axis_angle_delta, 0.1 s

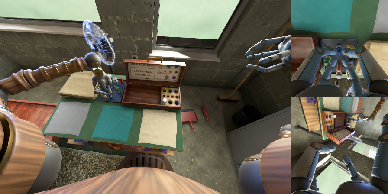R 608 -503 1243, 17 81 -56, 66 33 67, 40, tips 0 -30 179, 146 0 157, 0 30 179, -146 0 157. L 570 317 941, 0 0 -100, -69 72 0, 31, tips 0 25 179, 26 0 179, 0 -26 179, -26 0 179. Camera 103 3 1630, 53 4 -85, 7 -100 0

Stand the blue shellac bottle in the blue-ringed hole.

right position: 0.0 0.0 0.0; gripper: 4.0; index: 0.0 0.0 0.1; middle: 0.0 0.0 0.0; ring: 0.0 0.0 0.0
left position: 0.0 0.2 -1.7; rotation: 0.87 -0.41 0.28 0.2; gripper: 3.1; thumb: 0.0 0.0 0.0; index: 0.1 0.0 0.0; middle: 0.0 0.0 0.0; ring: -0.1 0.0 0.0
